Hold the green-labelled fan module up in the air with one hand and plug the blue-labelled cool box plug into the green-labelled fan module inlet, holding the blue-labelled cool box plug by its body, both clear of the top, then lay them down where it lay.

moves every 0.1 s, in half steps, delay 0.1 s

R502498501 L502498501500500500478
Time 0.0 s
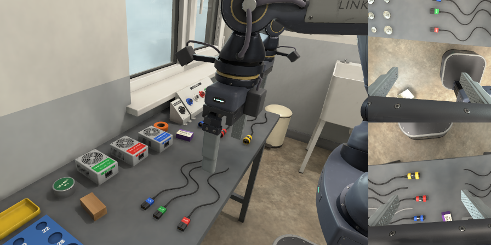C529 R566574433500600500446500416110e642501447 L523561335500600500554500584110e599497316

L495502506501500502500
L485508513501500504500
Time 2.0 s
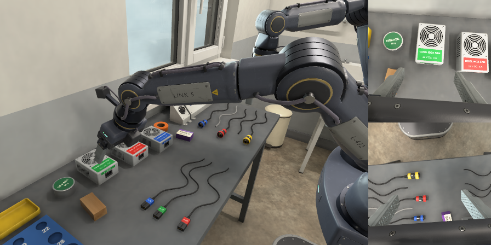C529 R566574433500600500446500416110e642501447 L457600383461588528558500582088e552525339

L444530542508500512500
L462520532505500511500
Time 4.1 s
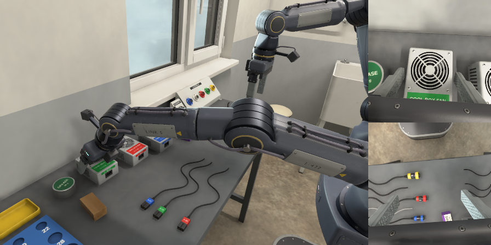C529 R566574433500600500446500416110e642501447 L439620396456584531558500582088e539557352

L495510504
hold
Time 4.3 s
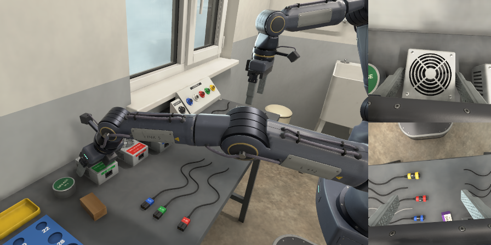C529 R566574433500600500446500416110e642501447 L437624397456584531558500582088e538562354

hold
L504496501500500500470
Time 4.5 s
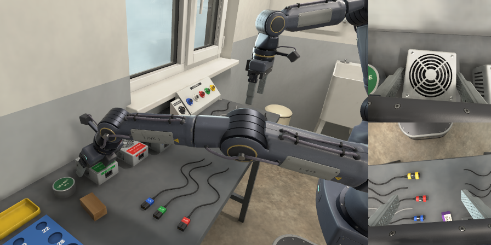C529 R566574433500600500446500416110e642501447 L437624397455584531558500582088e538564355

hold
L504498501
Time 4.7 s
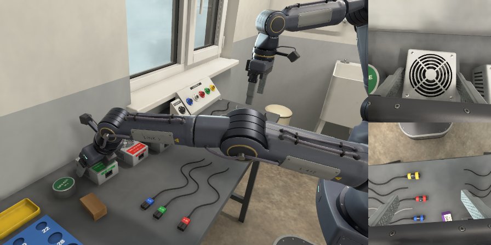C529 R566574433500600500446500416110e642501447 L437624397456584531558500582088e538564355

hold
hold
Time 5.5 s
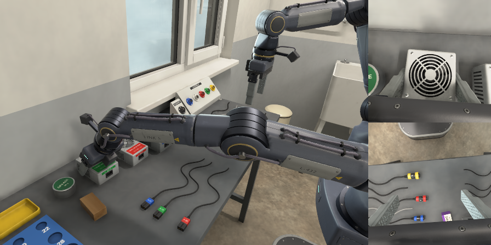C529 R566574433500600500446500416110e642501447 L438624396456584531558500582075e538563355

L550482464
L557492462
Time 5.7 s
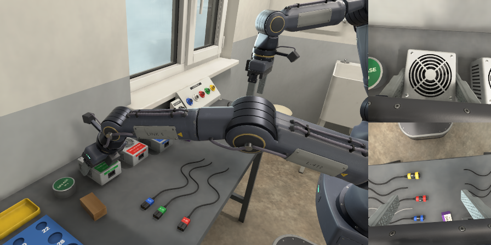C529 R566574433500600500446500416110e642501447 L441622394455584531558500582075e539555351

L553502467500500500500
L537512478
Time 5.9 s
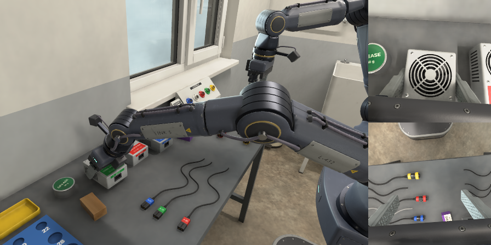C529 R566574433500600500446500416110e642501447 L447622390455584531557500582075e541545346

L520512490
L508508498
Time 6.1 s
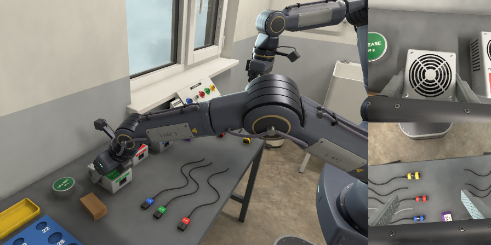C529 R566574433500600500446500416110e642501447 L450624388455584531557500582075e543541343

hold
hold
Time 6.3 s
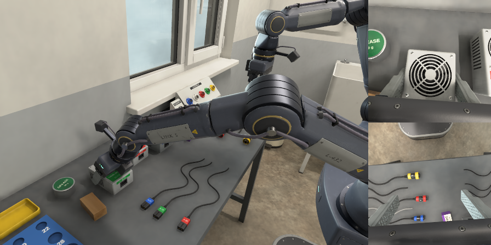C529 R566574433500600500446500416110e642501447 L450624388455584531557500582075e543541342

hold
L502498499500500500510
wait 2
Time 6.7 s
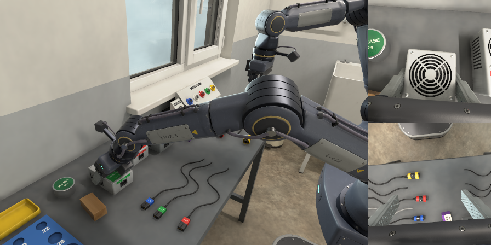C529 R566574433500600500446500416110e642501447 L450624388455584531557500582075e543541342

hold
hold
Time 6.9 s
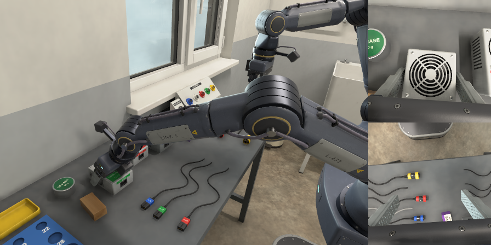C529 R566574433500600500446500416110e642501447 L450624388455584531557500582085e543542342

L502498501498500499500
L501498502494500495500
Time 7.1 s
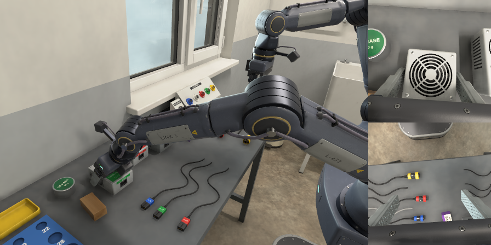C529 R566574433500600500446500416110e642501447 L450624388456584531557500582085e543542342

L499498504490500488500
L497498505488500481500
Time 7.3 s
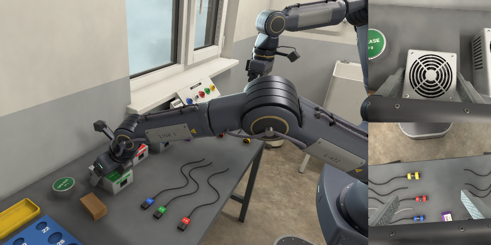C529 R566574433500600500446500416110e642501447 L450624388457586529557501582085e542542343

L497498505485498477500
L497500503485498477500
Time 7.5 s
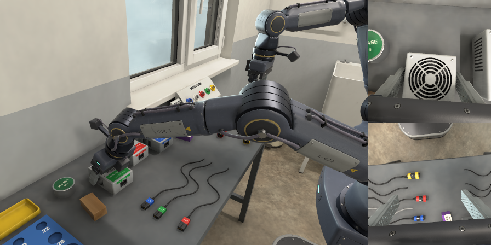C529 R566574433500600500446500416110e642501447 L449624388464590525557500582085e541546347

L499498504489500484500
L501500502493500490500
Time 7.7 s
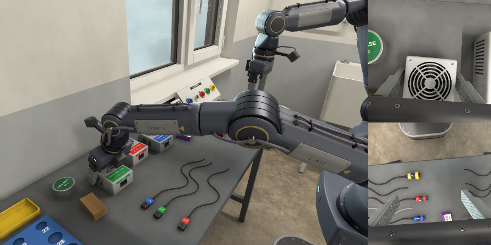C529 R566574433500600500446500416110e642501447 L449625389471594520557500582085e540552352

hold
L502498501498500499500
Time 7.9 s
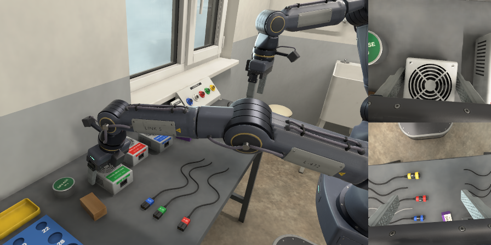C529 R566574433500600500446500416110e642501447 L449625389474595518557500582085e539558354

hold
L504498501500500500473
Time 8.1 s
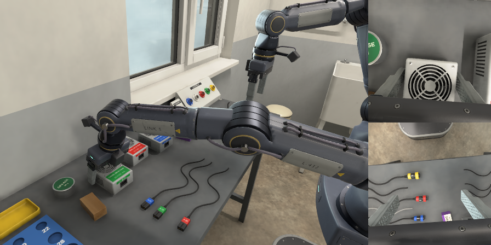C529 R566574433500600500446500416110e642501447 L449625389474595518557500582085e539559355

hold
hold
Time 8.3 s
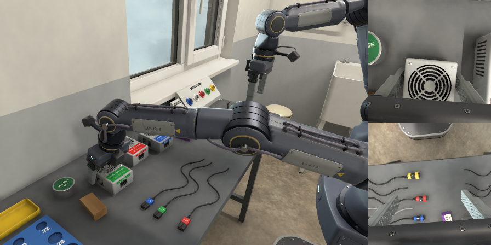C529 R566574433500600500446500416110e642501447 L449625389474595518557500582085e539560356

hold
hold
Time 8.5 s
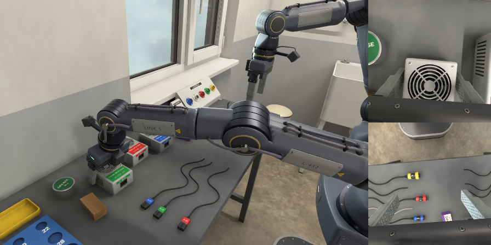C529 R566574433500600500446500416110e642501447 L449625389474595518557500582076e539559355

hold
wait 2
R496504493496506501460 L504484499
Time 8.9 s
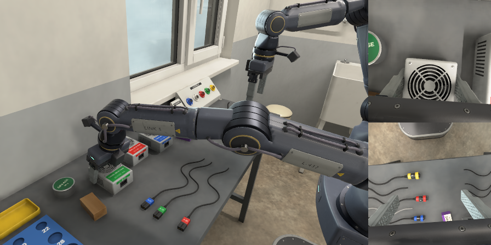C529 R566574433500600500446500416110e642501447 L449625389474595518557500582075e539559355

R487510483492512500460 L506466498
R478516475489518499460 L508436500
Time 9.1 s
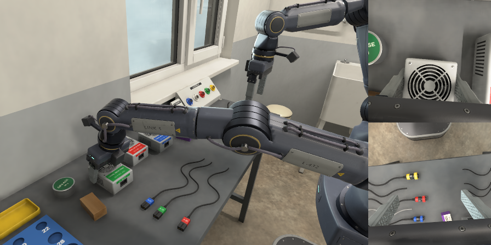C529 R565574432500600498444498417110e641501447 L449623389474595518557500582075e539559355

R470518469485522498500 L511418497500498500500
R463524461480526498460 L516416485500488500500
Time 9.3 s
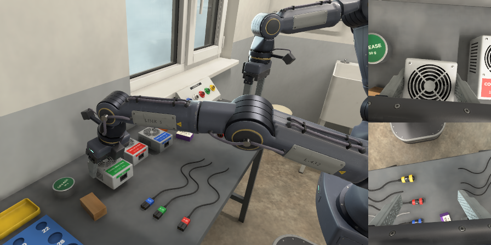C529 R562576429500600494438496421092e639502447 L449617389474595518557500582075e539556355

R458528458479530498460 L520434471500476500500
R456530457479532500466 L520458463498468501500
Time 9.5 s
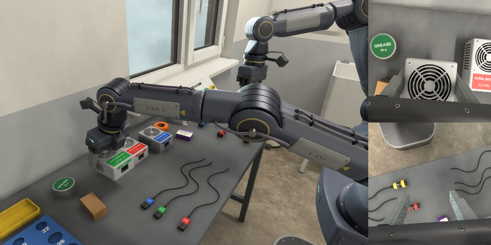C529 R558579425501599487431491428063e634504446 L451609387473595517552500585075e541550354

R456528457479532500500 L521478458498464499500
R453528456479532498500 L522492456499462498500
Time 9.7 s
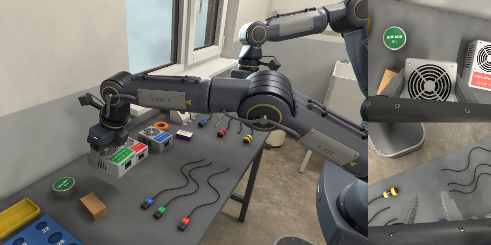C529 R553582420499598480423486438036e630507446 L452606383471595513542500591075e543542352

R453526456479532498500 L520496456500462500500
R453526456479532500500 L520496456500460500500
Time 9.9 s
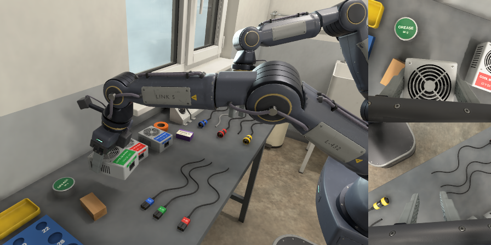C529 R548585416498596473416483448036e626509445 L454605378470595509529500596075e545537350

R454526457479532500500 L521494458500462500500
R456526457479532498500 L521494458500462500500
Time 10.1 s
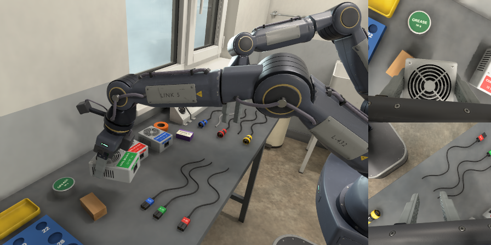C529 R543588411494594466411480459036e622512444 L456605374469595505515500599075e547533349

R453528456479532498500 L520496456500462500500
R454526457479532500500 L521498458500462500500
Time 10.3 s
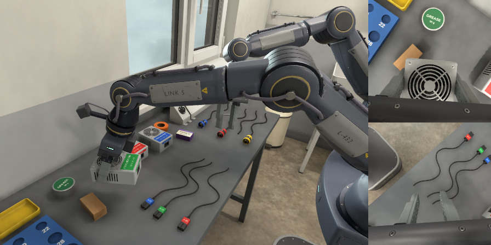C529 R538591407492591460407479471036e618515444 L458605369469595500501500600075e549530348

R454526457479532500500 L521496458500462500500
R454526457477532501500 L521496458500462500500
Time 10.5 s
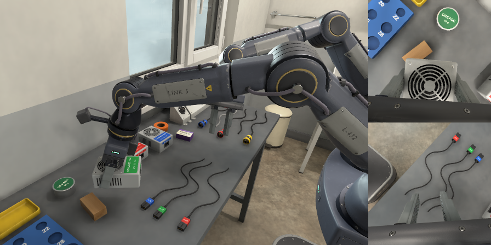C529 R532594402487588455404478484036e615518443 L460605365469595496488500599075e551527348

R452526458479532500500 L521496458500462500500
R450526459479532498500 L523496458499462498500
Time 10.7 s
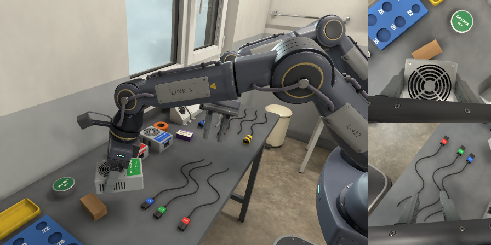C529 R528597398482585450403477496036e612521442 L461605360469595492474500597075e552526348

R452524458479532498500 L523496458499462498500
R452526460479532500500 L521496458498462501500
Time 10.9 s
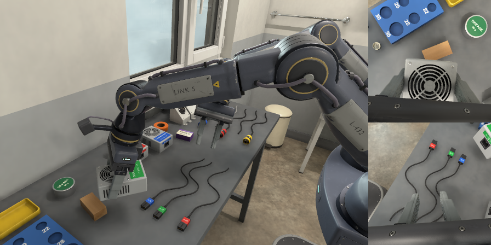C529 R522600393477581446403479509036e609525441 L463605356471595488461500592075e553524348

R452524460479532500500 L521496460498462501500
R452526458479532500500 L522496462500462500500
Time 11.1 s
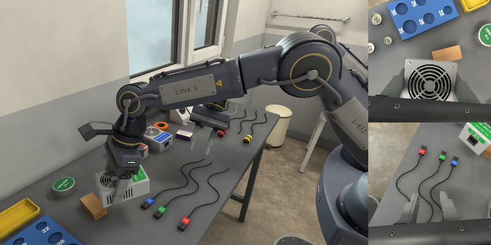C529 R517603389471577443404480522036e606528440 L465605352473595484449500586075e554523349

R452524460479532500500 L521496465500466500500
R452524460479532500500 L517496472500474500500
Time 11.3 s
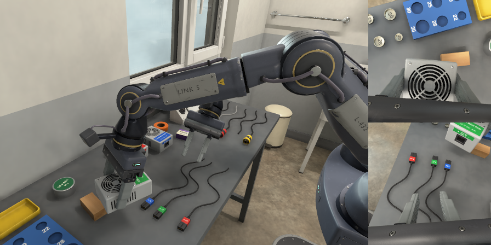C529 R512605385465573441407483534036e603532438 L467605348475595481438500579075e555522349

R451526461477534499500 L511496482500484500500
R451526461477534499500 L505498490500492500500
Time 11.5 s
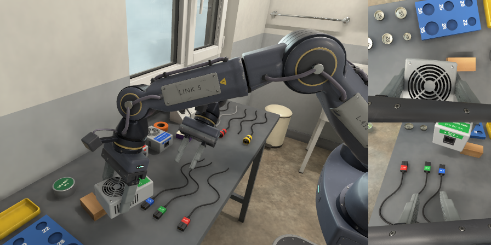C529 R506608381459569440412486545036e601535436 L468605345477595478432500573075e555522349

R453526462479532500500 L503496497
R458520465481528499500
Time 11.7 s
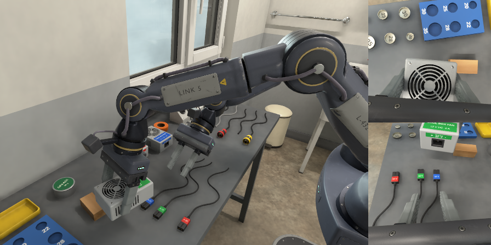C529 R501611377452564440418492556036e598540434 L468605344478595478430500571075e555522349

R464518469483524499500
R470514476487520500500
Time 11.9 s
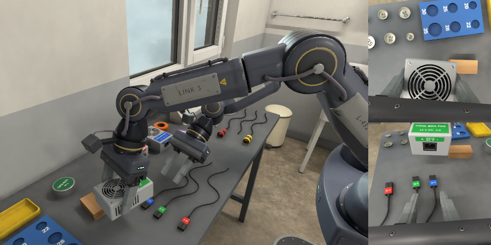C529 R497613373447561441424496564036e596544431 L469605344478595478430500571075e555522349

R478512484490516501500
R489504491494510502500
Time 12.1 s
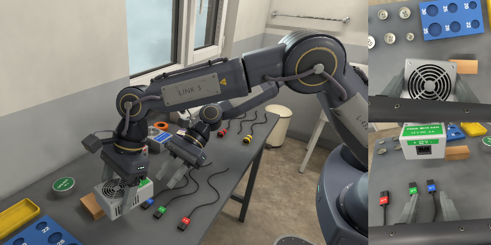C529 R493615371443559442428499570036e595547429 L469605344478595478430500571075e555522349

hold
hold
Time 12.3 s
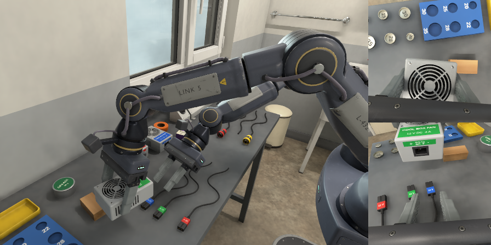C529 R492616370441557443430500572036e594549428 L469605344478595478430500572075e555522349

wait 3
R504496501
hold
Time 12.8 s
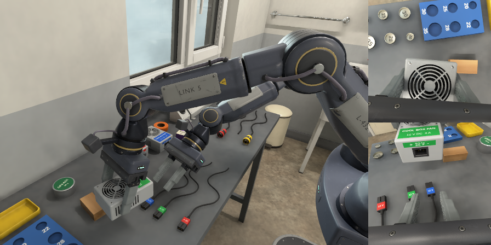C529 R492616370441557443430500572036e594549428 L469605344478595478430500572075e555522349

R504496501
hold
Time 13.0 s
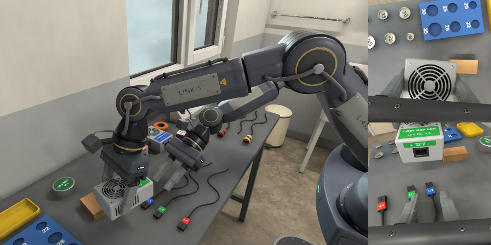C529 R492615370441557443430500572036e594549428 L469605344478595478430500572075e555522349

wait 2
R494506495
R486518488
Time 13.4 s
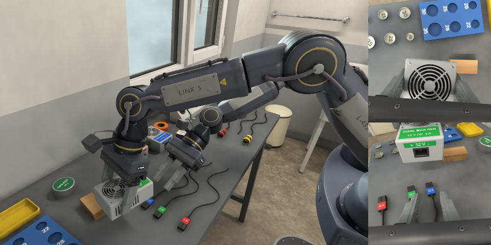C529 R492615370441557443430500572036e594549428 L469605344478595478430500572075e555522349

R474534476
R470540471
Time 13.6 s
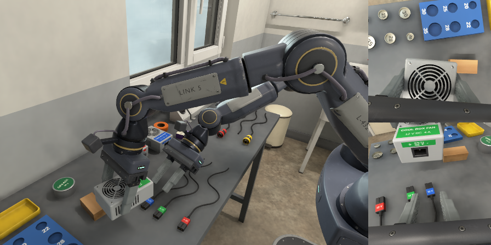C529 R491617369441557443430500572036e593551426 L469605345478595478430500572075e555522349

R477534478
R485520486
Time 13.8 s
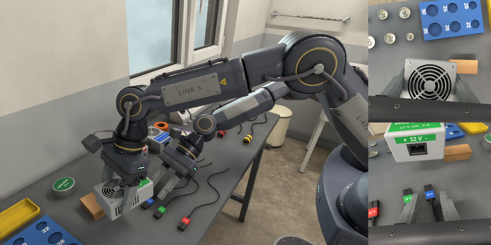C529 R487622366442558443430500572036e592558421 L468605344478595478430500572075e555522349

R494506495 L504496501
hold
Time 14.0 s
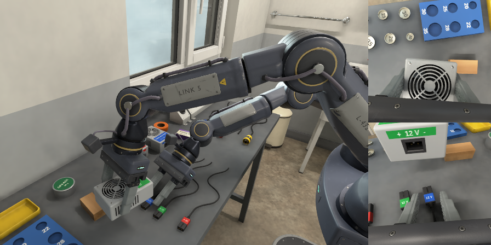C529 R486624365442558443430500572036e591563418 L468605344478595478430500572075e555522349

hold
R502498499500500500464
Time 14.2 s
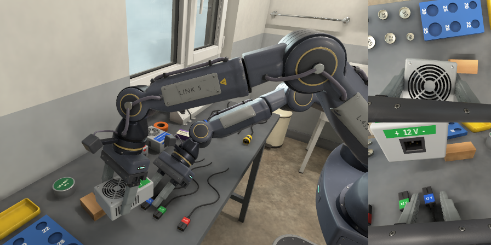C529 R485624364441557443430500572036e591564418 L469605344478595478430500572075e555522349

hold
hold
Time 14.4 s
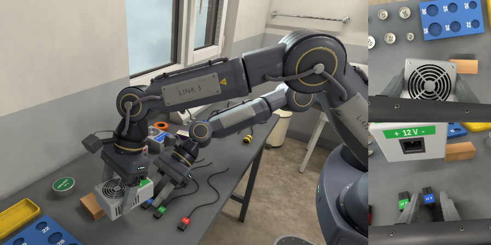C529 R485624364442558443430500572036e591564418 L469605344478595478430500572075e555522349

R504498501
hold
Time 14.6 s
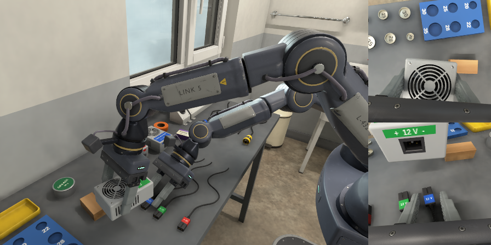C529 R485625364442558443430500572034e591564417 L469605344478595478430500572075e555522349

hold
hold
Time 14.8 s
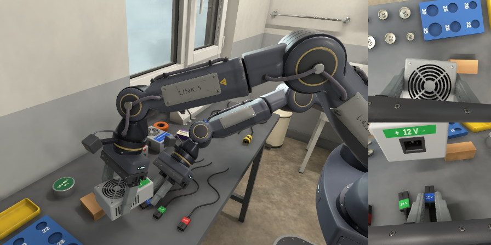C529 R485625364442558443430500572017e591564418 L469605344478595478430500572075e555522349

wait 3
R508486506
R514470511
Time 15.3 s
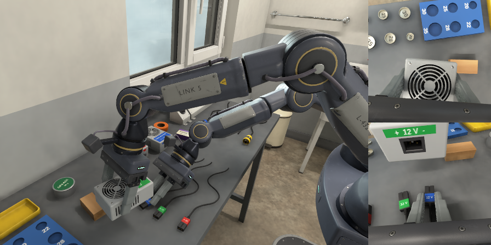C529 R485625364442558443430500572017e591564418 L469605344478595478430500572075e555522349

R520444517
R524428518
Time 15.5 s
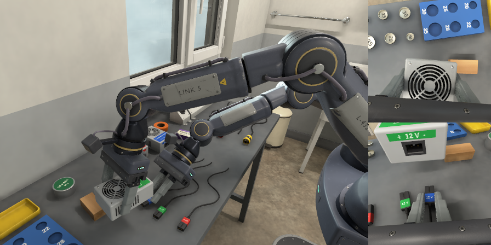C529 R486622365441557443430500572017e591561419 L469605344478595478430500572075e555522349

R522418510
R516418499
